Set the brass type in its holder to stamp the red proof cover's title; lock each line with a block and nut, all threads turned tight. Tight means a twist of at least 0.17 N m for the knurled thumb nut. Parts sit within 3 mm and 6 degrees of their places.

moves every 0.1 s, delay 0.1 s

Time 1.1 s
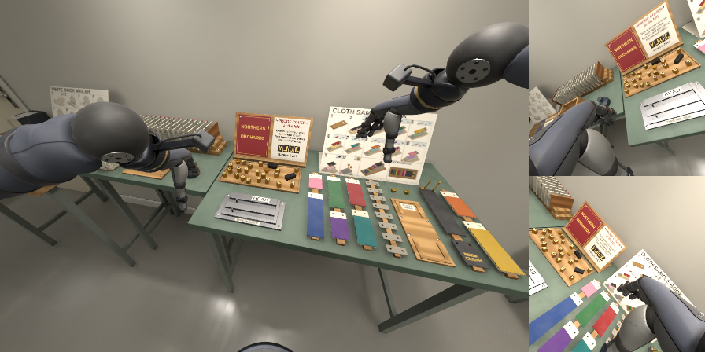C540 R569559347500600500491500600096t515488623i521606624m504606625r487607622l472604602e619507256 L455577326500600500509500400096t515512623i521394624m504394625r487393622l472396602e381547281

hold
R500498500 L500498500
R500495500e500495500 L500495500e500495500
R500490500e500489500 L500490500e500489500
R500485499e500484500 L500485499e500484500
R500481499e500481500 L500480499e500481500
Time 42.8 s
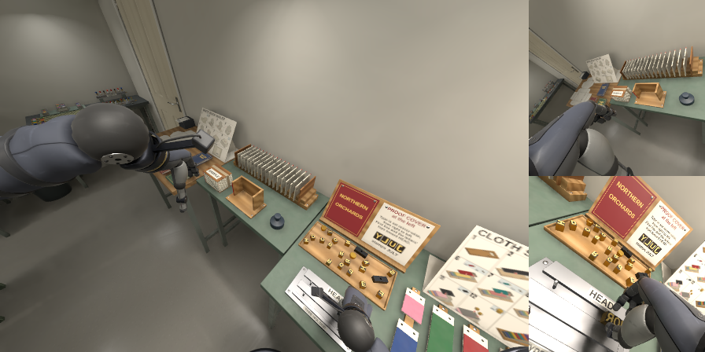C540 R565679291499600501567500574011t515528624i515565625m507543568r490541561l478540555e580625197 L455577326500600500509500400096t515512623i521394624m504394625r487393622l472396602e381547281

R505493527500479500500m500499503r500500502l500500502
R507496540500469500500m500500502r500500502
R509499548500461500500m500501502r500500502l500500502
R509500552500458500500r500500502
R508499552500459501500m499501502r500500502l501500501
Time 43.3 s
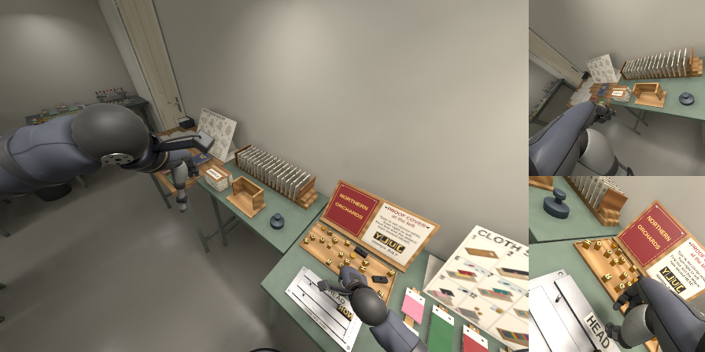C540 R568677308501600501527499596011t515528624i515566625m507542572r490541564l478539559e602621214 L455577326500600500509500400096t515512623i521394624m504394625r487393622l472396602e381547281

R508499549500461501500
R508499546500463500500
R509499541500467500500
R509498536500472501500
R507499532501475501500
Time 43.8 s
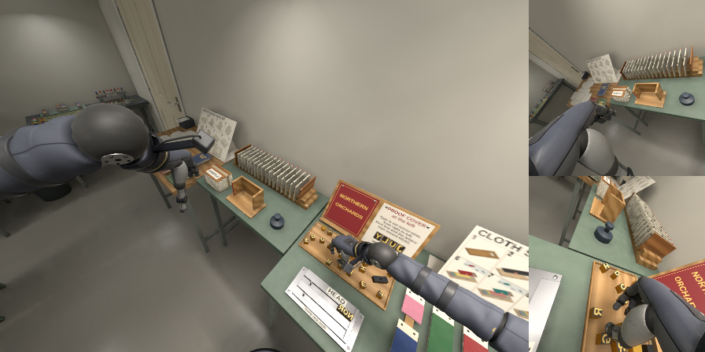C540 R573677334501600500457501590011t515528624i515566625m506543574r490541566l479539560e624603248 L455577326500600500509500400096t515512623i521394624m504394625r487393622l472396602e381547281

R507500532501475500500
R506500533500474500500
R505499534500473500500
R504500533500473500500
R504501532501474500500
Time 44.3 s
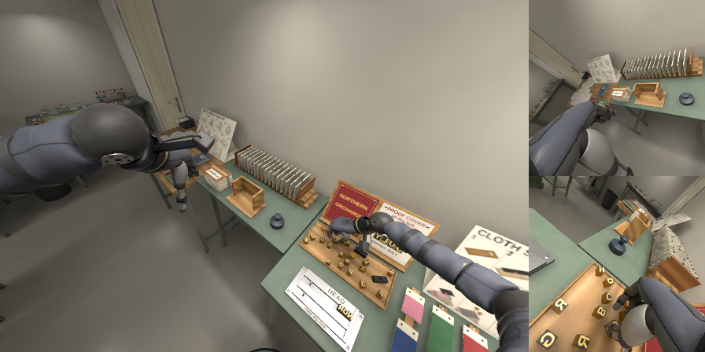C540 R577677352501600500420501559012t515528624i515566625m506543574r490541566l479539560e618602269 L455577326500600500509500400096t515512623i521394624m504394625r487393622l472396602e381547281

R503503526501478500500
R502505515500487500500
R502505506500494500500
hold
hold
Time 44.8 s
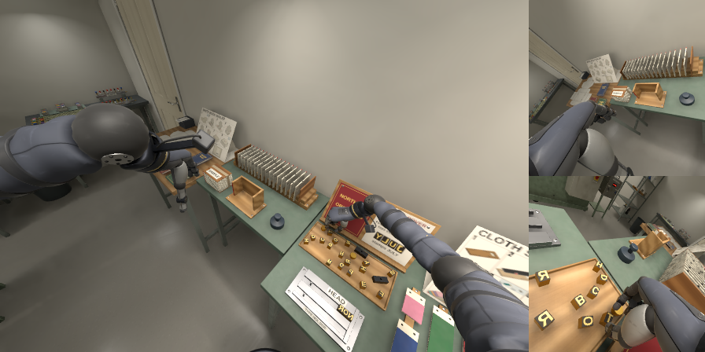C540 R578678363499600500405499530012t515528624i515566625m506543574r490541566l479539560e605605285 L455577326500600500509500400096t515512623i521394624m504394625r487393622l472396602e381547280

hold
hold
R498506500500501499500
R497510500499501499500
R498512499
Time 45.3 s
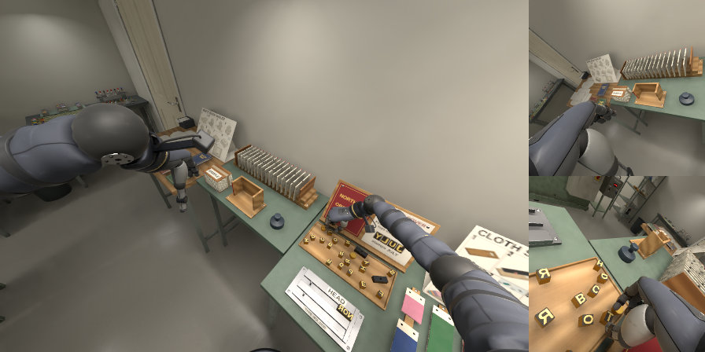C540 R578679363500600501405500531012t515528624i515566625m506543574r490541566l479539560e604605285 L455577326500600500509500400096t515512623i521394624m504394625r487393622l472396602e381547281

R500511500
R500508500
R500504501t500504500i500496500
Rt500505500
Ri500495500
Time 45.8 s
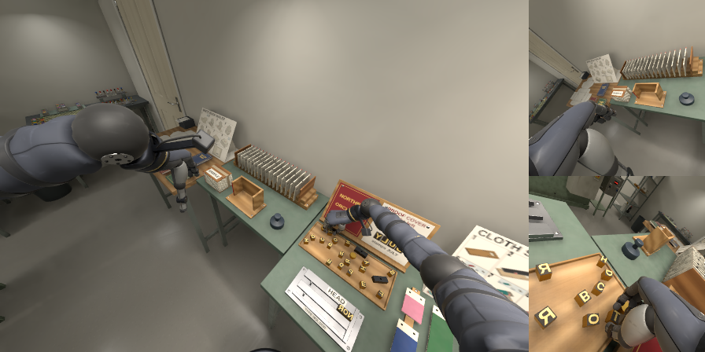C540 R578684363500600500405500531010t515529624i516565625m506543574r490541566l479539560e601607287 L455577326500600500509500400096t515512623i521394624m504394625r487393622l472396602e381547281

Rt500502499i500497499
Rt501507498i501493498m500500498r500500498l500500498
Rt501512496i502489496m500500497r500500497
R500499500t501513496m500500497r500500497l501500497
R500494500t501513496i501488496m500500497r500500497
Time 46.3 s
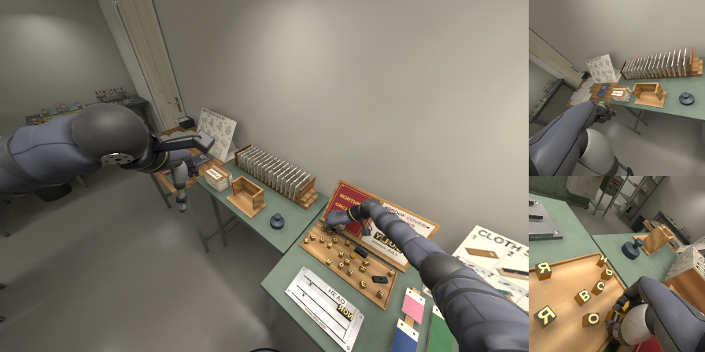C540 R578685363500600500405500531006t515532624i516562625m506543572r490541564l479539558e601607287 L455577326500600500509500400096t515512623i521394624m504394625r487393622l472396602e381547281

R500488499m500500497r500500497l501501497
R499483497500502500500m500500497r500500497
R498480494500505500500m500500497r500500497l500500498e521492487
R497484485500512500500m500500497r500501497l500500498e529491475
R495490475500520500500
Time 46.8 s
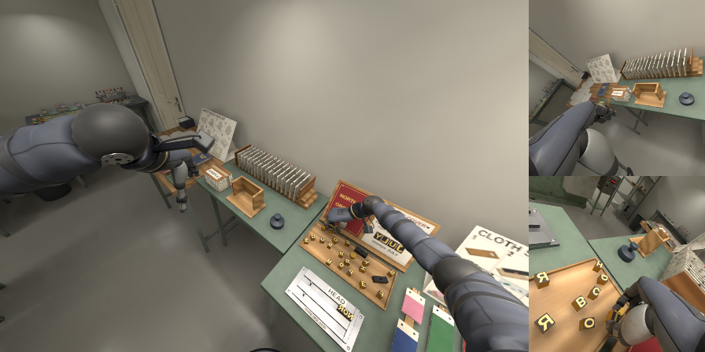C540 R577678362501600500406501535006t515532624i515562625m506544568r490540560l479540554e607604283 L455577326500600500509500400096t515512623i521394624m504394625r487393622l472396602e381547281

R493496468500525500500m500500497r500501498l500501498
R492498466500528500500
R490499465500529501500e521494462
R488500466500528501500m500501498r499501499l500501499e510507459
R489500467500528501500e500518456
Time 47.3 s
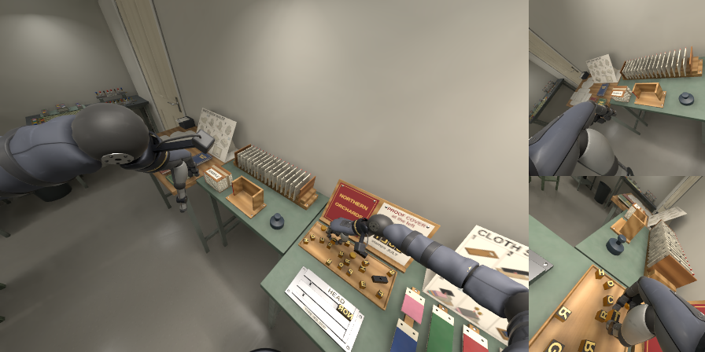C540 R574675346501600500432501573006t515532624i515562625m506544564r490541557l479541552e622599263 L455577326500600500509500400096t515512623i521394624m504394625r487393622l472396602e381547281

R490499465500530500500e493524453
R491500460500534500500e484530448
R490501457500537500500
R490501454499540499500
R489500453497542499500
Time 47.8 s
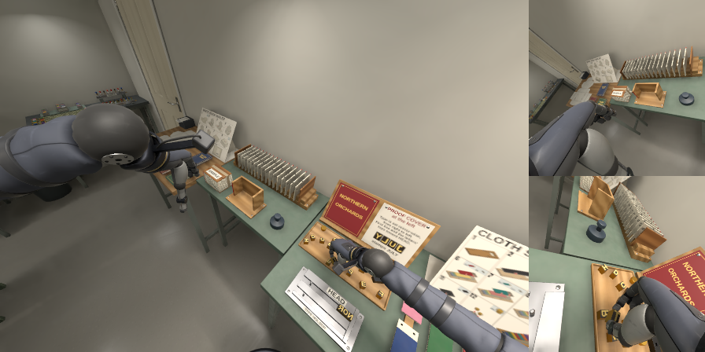C540 R568675325500600500485500599006t515532624i515562625m506545562r490542556l478542551e616613235 L455577326500600499509499400096t515512623i521394624m504394625r487393622l472396602e381548281

R489501452495542500500
R488502453493541502500
R490503459493535503500e454517472
R492505468493526503500
R494511481495515502500
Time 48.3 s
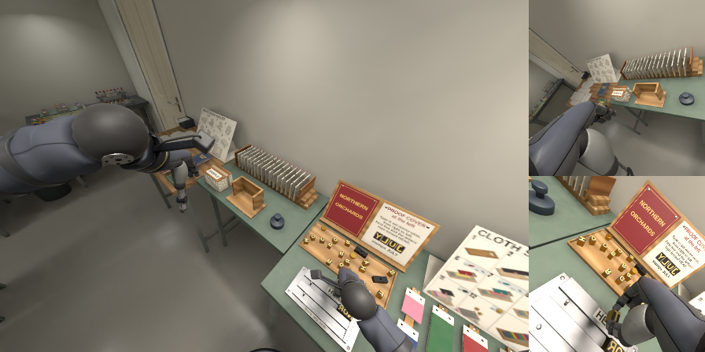C540 R563675300494600494557508582006t515532624i515562625m506545562r490542556l478542551e590628211 L455577326500600500509500400096t515512623i521394624m504394625r487393622l472396602e381547281

R497515492497507501500
R498511498
hold
R499500500
hold
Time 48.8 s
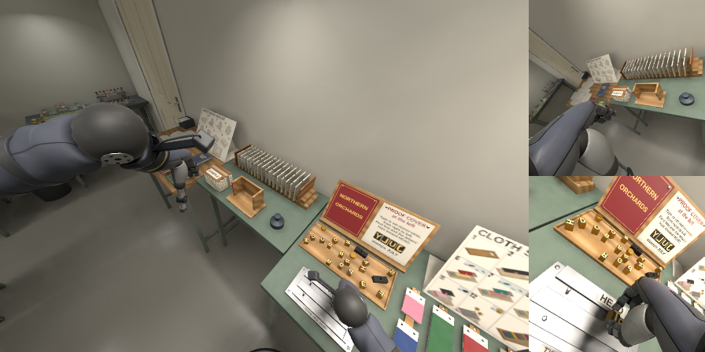C540 R561679295491599490568513572006t515532624i515562625m506545562r490542556l478542551e583629208 L455577326500600500509500400096t515512623i521394624m504394625r487393622l472396602e381547281

hold
R500501500
R500502500500500501500
R501503501
R502504501
R501504499503500497500
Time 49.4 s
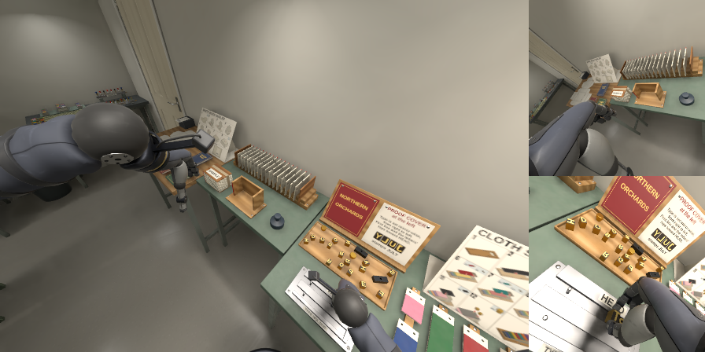C540 R561680295490599490568514572006t515532624i515562625m506545562r490542556l478542551e583629208 L455577326500600500509500400096t515512623i521394624m504394625r487393622l472396602e381547281

R499504497507500494500
R499504496507500493500
R500503496506500495500
R500502497503500497500
R500501498501500499500
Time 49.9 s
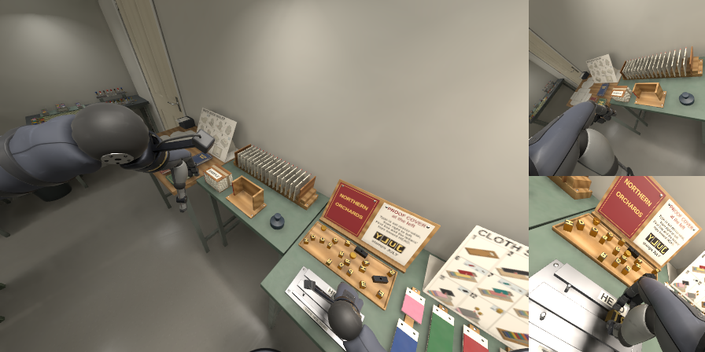C540 R561682294499600499568501573006t515532624i515562625m506545562r490542556l478542551e582628204 L455577326500600500509500400096t515512623i521394624m504394625r487393622l472396602e381547281

hold
R500500500
Rt500511497i502489497r500501500
Rt500505499i501495499
Rt500499500i500501500r500499500
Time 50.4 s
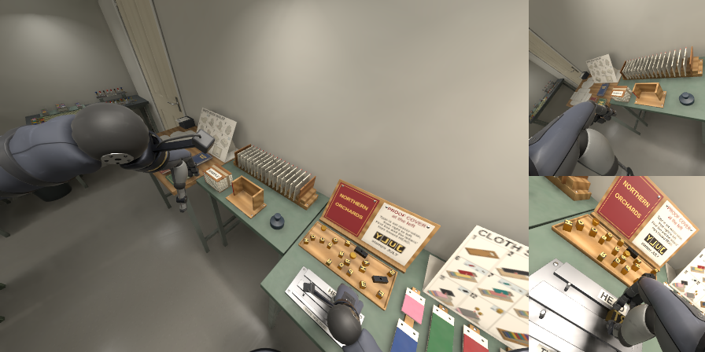C540 R561683294500600500568500573006t515532624i515562625m506545562r490542556l478542551e582628203 L455577326500600500509500400096t515512623i521394624m504394625r487393622l472396602e381547281

R500499500t501498500i500501500r500499500
Rt500497500i500502500
Rt500497500i500502500
Rt500498500
Rt500498500m500499505r500498502l500499501
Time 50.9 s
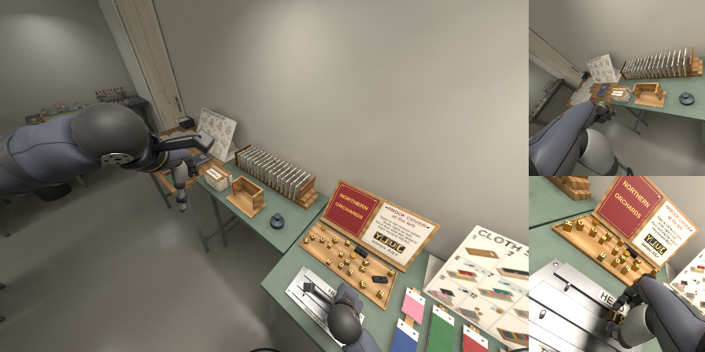C540 R561683294500600500568500573011t515529624i515565625m506545562r490542556l478542551e582628203 L455577326500600500509500400096t515512623i521394624m504394625r487393622l472396602e381547281

Rt500498500i500501500m500498507r500499506l501498505
Rm500499508r500499506l500499504
Ri500501500l500499502
R500499500m500501504r500500502l500500502
Rm500500502r500500502
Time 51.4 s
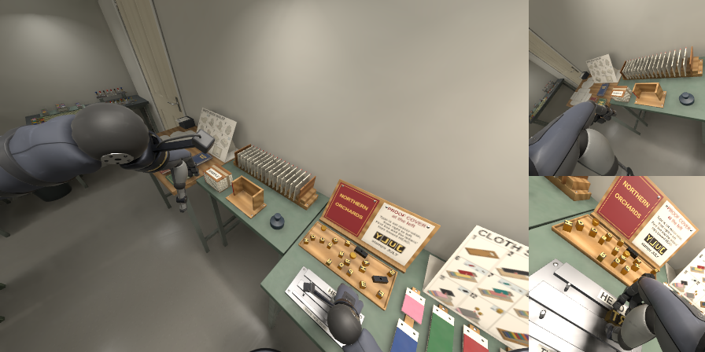C540 R561683294500600500568500573014t515527624i515567625m506543571r490540562l478540555e582628203 L455577326500600500509500400096t515512623i521394624m504394625r487393622l472396602e381547281

R500495500m500500502r500500502
R500490500m500500502r500500502l500500502
R501490500500498500500r500500502
R503493502500496500500
R508494506500489500500l501500501e524492506
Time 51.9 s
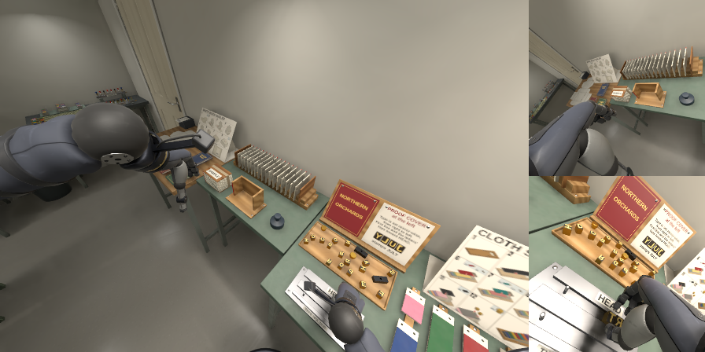C540 R562679294500600500567500574014t515526624i516568625m506543574r490540565l478540558e582627203 L455577326500600500509500400096t515512623i521394624m504394625r487393622l472396602e381547281

R514494511500481500500e542484510
R522495517500471500500e560472517
R529498521500462500500l500499501e575456527
R531500524500458500500e579442539
R531500525500457501500
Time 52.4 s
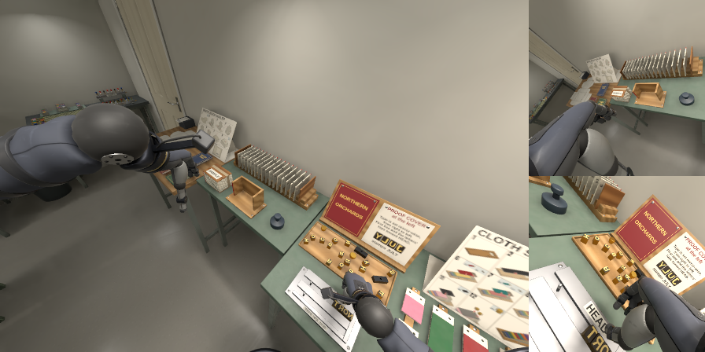C540 R571677301501600500529500596014t515526624i516568625m506543574r490540566l479539559e608615211 L455577326500600500509500400096t515512623i521394624m504394625r487393622l472396602e381548281

R529500523500460501500
R524499521500465501500
R521499518500469501500
R518499513500478500500
R514499508500487500500e504481521
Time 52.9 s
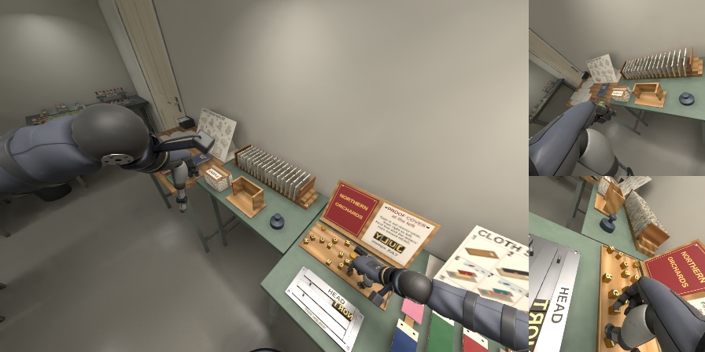C540 R585677312500600499459500591014t515526624i516568625m506543574r490540566l478539560e635581240 L455577326500600500509500400096t515512623i521394624m504394625r487393622l472396602e381547281

R508500504500490500500
R506500503500491500500
R507500505500492500500
R507500506500492500500
R507500505500491500500
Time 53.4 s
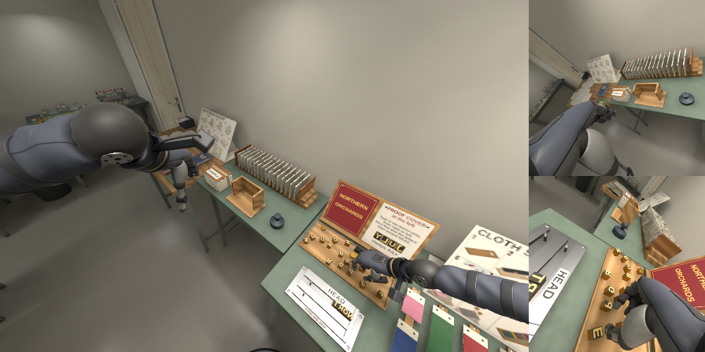C540 R591677316500600500442500581014t515526624i516568625m506543574r490540566l478539560e636574249 L455577326500600500509500400096t515512623i521394624m504394625r487393622l472396602e381547281

R507500504500491500500
R506500505500491500500
R507501506500489500500
R511502510500483500500
R513503511500480500500
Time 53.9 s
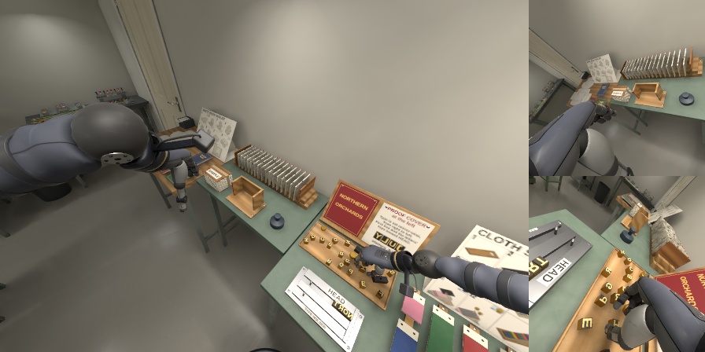C540 R595677320500600500428500570014t515526624i516568625m506543574r490540566l478539560e635576250 L455577326500600500509500400096t515512623i521394624m504394625r487393622l472396602e381547281

R509504508500485501500
R505505504500493501500
R502503501500497500500
hold
hold
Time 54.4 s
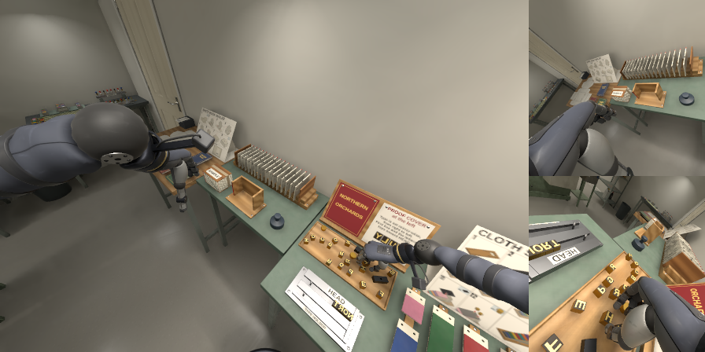C540 R599679323499600500415500552014t515526624i516568625m506543574r490540566l478539560e633583251 L455577326500600500509500400096t515512623i521394624m504394625r487393622l472396602e381547281

hold
R499504501
R498508502501500499500
R499510501
R500510500
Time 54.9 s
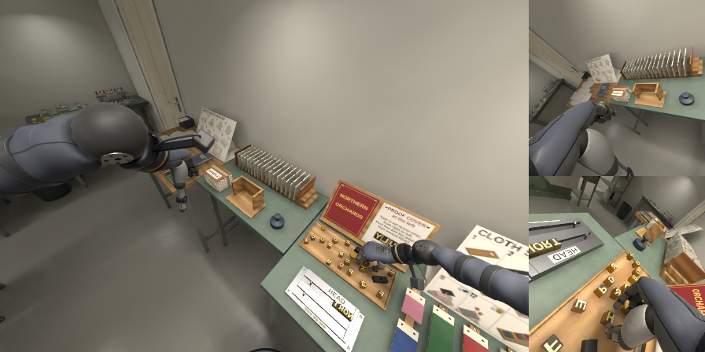C540 R598681323500600500414500552014t515526624i516568625m506543574r490540566l478539560e632585252 L455577326500600500509500400096t515512623i521394624m504394625r487393622l472396602e381547281

R499508499
R500504500t500504500i500496500
Ri500495500
R500500500t500504500i500495500
Rt500504500i500495500
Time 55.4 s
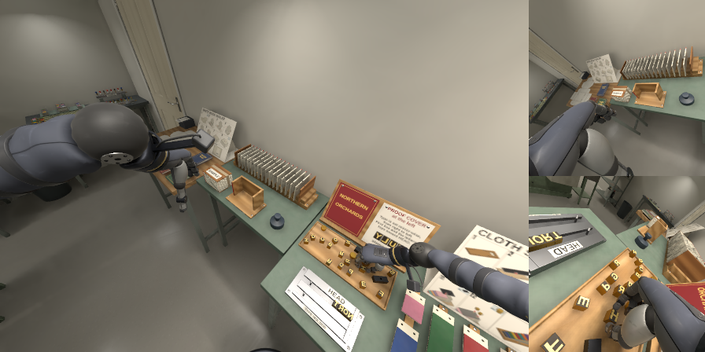C540 R599684323501600500414500552010t515529624i516565626m506543574r490540566l478539560e631588252 L455577326500600500509500400096t515512623i521394624m504394625r487393622l472396602e381547281

Ri500498500
Rt500503499i500495499l501500499
Rt501508498i501491497m500500497r500500497l501501498
Rt501512496i502487495l501500497
R500499500i502488496m500500497r500500497l501500497
R500494500t501514496i502488496m500500497r500500497
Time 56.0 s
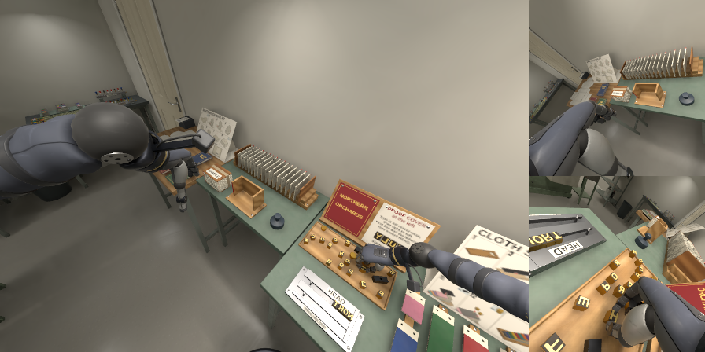C540 R599684323501600500414500552006t515531624i515561625m506543572r490540564l479539557e631588252 L455577326500600500509500400096t515512623i521394624m504394625r487393622l472396602e381547281

R499488500m500500497r500500497l500500498
R498483499500501500500t501513496m500500497r500500497l500500498
R496481497500504500500
R492484494500511500500m500500497r500501497l500501498
R488490491500517500500
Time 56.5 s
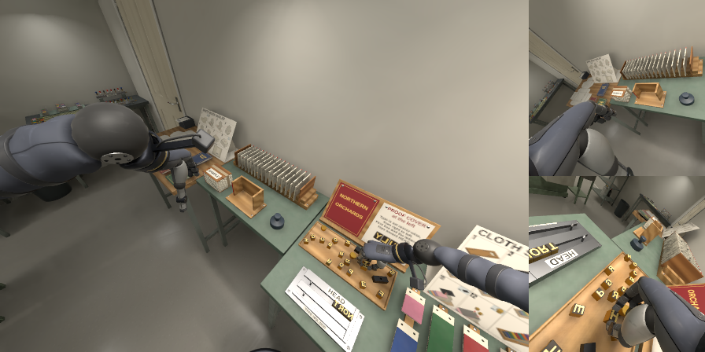C540 R597676323501600501417500556006t515531624i516561625m506544568r490540560l479539554e634581251 L455577326500600500509500400096t515512623i521394624m504394625r487393622l472396602e381547281

R488495492500515500500m500500497r500501498l500501498
R491498494500511501500
R493500496500510501500m500501498r500501499l500501499
R493500496500509500500
R492500495500509500500
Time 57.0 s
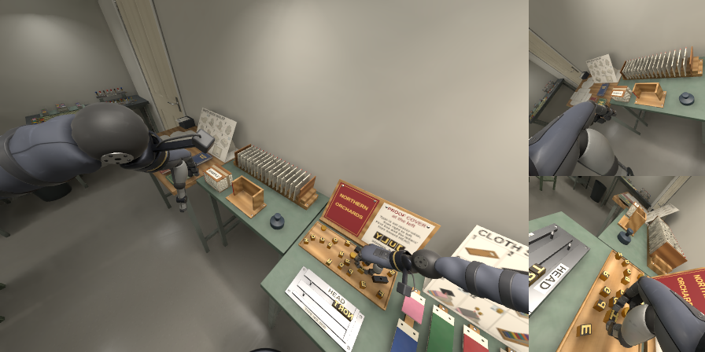C540 R592675319500600500433500574007t515531624i516561625m507544564r490541557l478541552e636573250 L455577326500600500509500400096t515512623i521394624m504394625r487393622l472396602e381547281

R492500495500509500500m500501499r499501499l500501499
R492500494499509500500
R492499494499510500500
R490500494500513500500
R488500493501516500500
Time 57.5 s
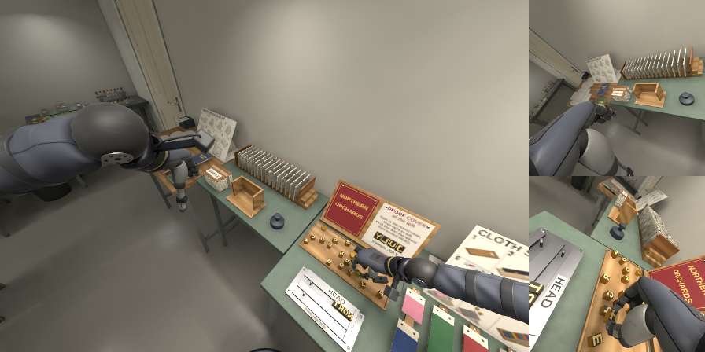C540 R587675316500600499447501585007t515531624i516561625m507545563r490542556l478542551e636573249 L455577326500600500509500400096t515512623i521394624m504394625r487393622l472396602e381547281

R488499492501517500500
R488499492500517500500
R483500490500522500500
R476500486500530500500
R473500482499536500500
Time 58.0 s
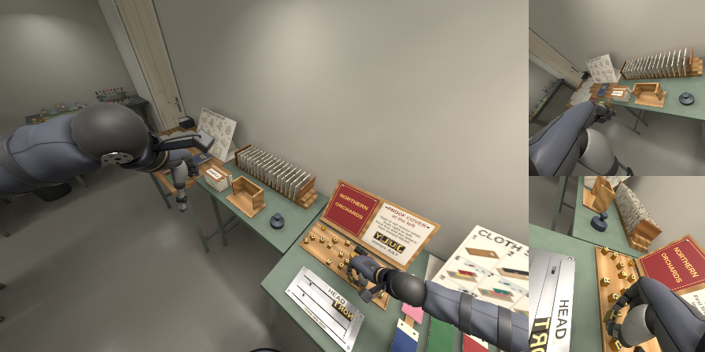C540 R579675311500600500483500598007t515531624i516561625m507545563r490542556l478542551e633585237 L455577326500600500509500400096t515512623i521394624m504394625r487393622l472396602e381547281

R471499481498537500500
R470499482496537500500
R470500483494536501500
R473502485493532503500
R479503488494525504500
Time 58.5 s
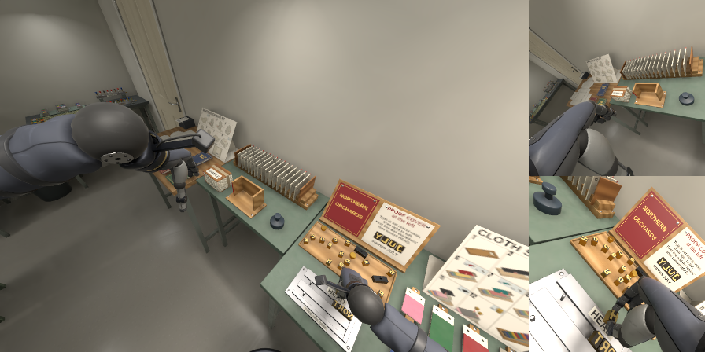C540 R564675301496600494550507586007t515531624i516561625m507545563r490542556l478542551e609618221 L455577326500600500509500400096t515512623i521394624m504394625r487393622l472396602e381547281

R486508492496516503500
R492513495497509501500
R496511498
R499505500
hold
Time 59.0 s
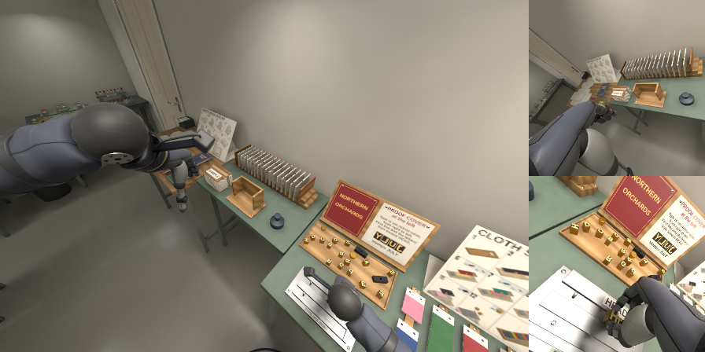C540 R558679297491599490568513572007t515531624i516561625m507545563r490542556l478542551e594628219 L455577326500600500509500400096t515512623i521394624m504394625r487393622l472396602e381547281

R500500500500500501500
hold
R500500500500500500500
hold
R501502501
R501504501
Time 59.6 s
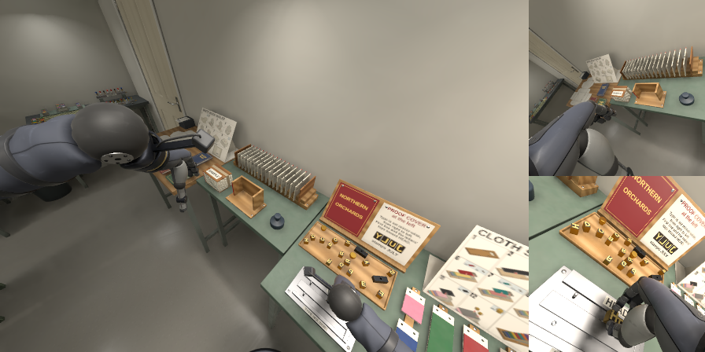C540 R558679297491599490568514572007t515531624i516561625m507545563r490542556l478542551e594628219 L455577326500600500509500400096t515512623i521394624m504394625r487393622l472396602e381547281

R502504502
R501504501502500498500
R500504498506500495500
R499504496508500493500
R501504495506500494500
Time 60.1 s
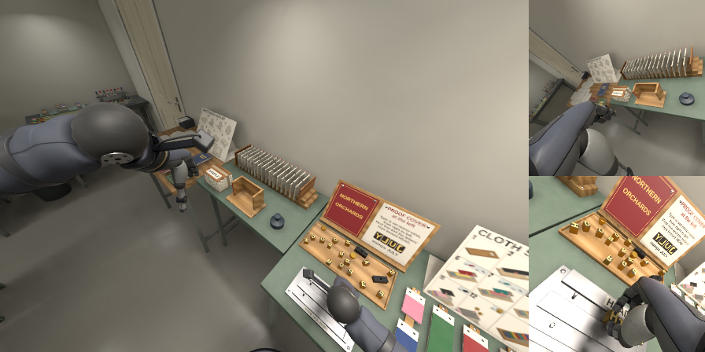C540 R559682298494600494568509573008t515531624i516561625m507545563r490542556l478542551e594628217 L455577326500600500509500400096t515512623i521394624m504394625r487393622l472396602e381547281

R502503496504500497500
R501501498502500499500
hold
hold
Rr500501500
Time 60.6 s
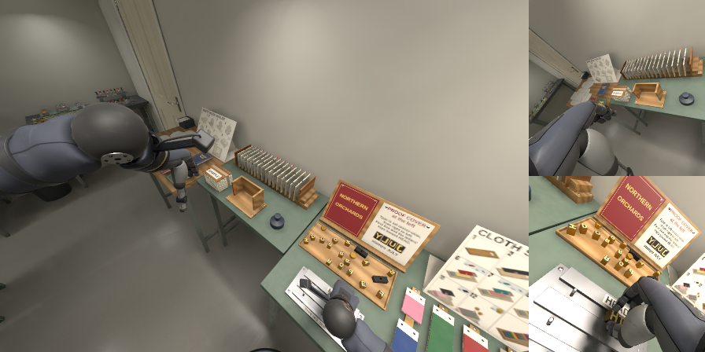C540 R559683296500600500568500573007t515531624i516561625m507545563r490542556l478542551e593627214 L455577326500600500509500400096t515512623i521394624m504394625r487393622l472396602e381547281

Rt501506499i501495499
Rt500499500i500501500r500499500
Rt500498500i500501500r500499500
Rt500497500i500502500
Rt500497500i500503500
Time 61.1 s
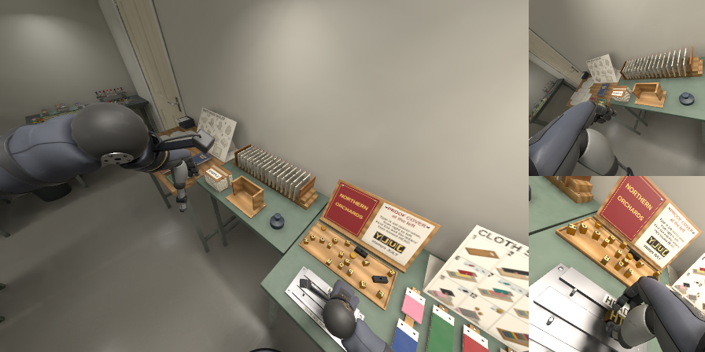C540 R559683296500600500568500573011t515529624i516563625m507545563r490542556l478542551e593627214 L455577326500600500509500400096t515512623i521394624m504394625r487393622l472396602e381547281

hold
Ri499503500m500498503r500500503l500499503
Rm500498507r500499504
Rm500498507r500497504l501498506
Ri500501500m500500504r500499506l501499503
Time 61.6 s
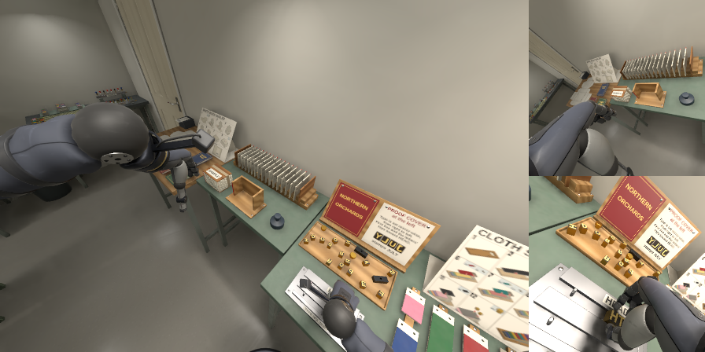C540 R559683296500600500568500573014t515526624i515567625m507543568r490541559l478541554e593627214 L455577326500600500509500400096t515512623i521394624m504394625r487393622l472396602e381547281

R500499500m500500502l500500503
Rm500500502l500500502
R500495500r500500502
R500490500m500500502e503498502
R501490500m499500502r500500501l501500501e505497502
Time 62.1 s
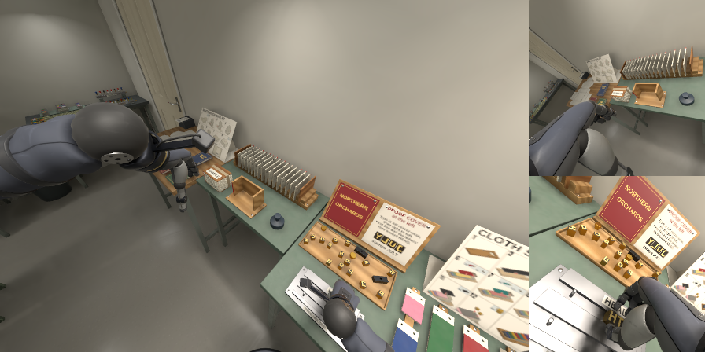C540 R559681296500600500568500573014t515526624i515568626m507543571r490540565l478540558e593627214 L455577326500600500509500400096t515512623i521394624m504394625r487393622l472396602e381547281

R503493501500499500500
R510495503500496500500m500501502l500499501
R519494507500492500500l500499501
R530495511500488500500m500501501
R539498515500484500500
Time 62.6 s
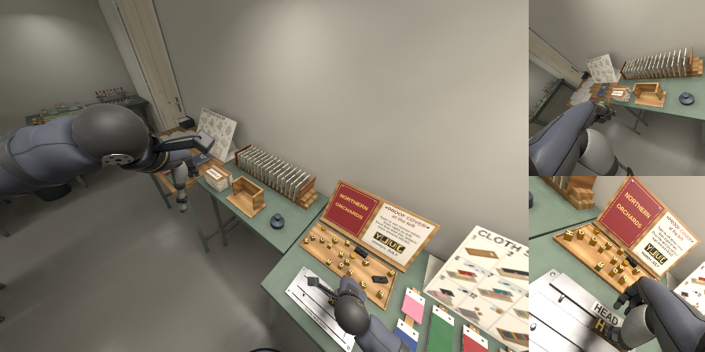C540 R566677299500600500561500579015t515526624i515568626m507543574r490540566l478539559e600624216 L455577326500600500509500400096t515512623i521394624m504394625r487393622l472396602e381548281

R544499516500482500500e551457513
R545499517500481500500e549451516
R540500515500483500500e538455515
R531502512500487500500e526465513
R520503508500491500500
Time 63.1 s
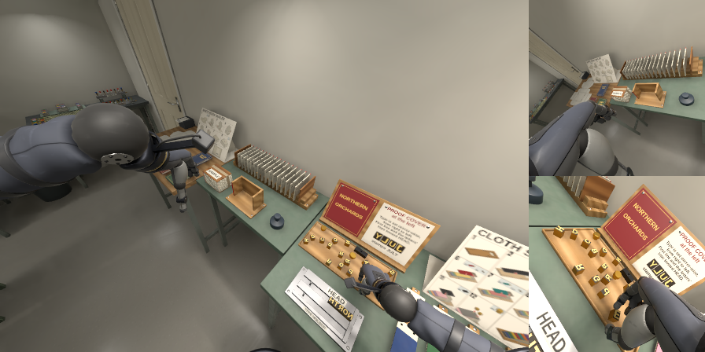C540 R588677307500600500533500594015t515526624i515568626m506544574r490540566l478539560e624601222 L455577326500600500509500400096t515512623i521394624m504394625r487393622l472396602e381547281

R510505504
R504505501501499500500
hold
R500500499500500500500
hold
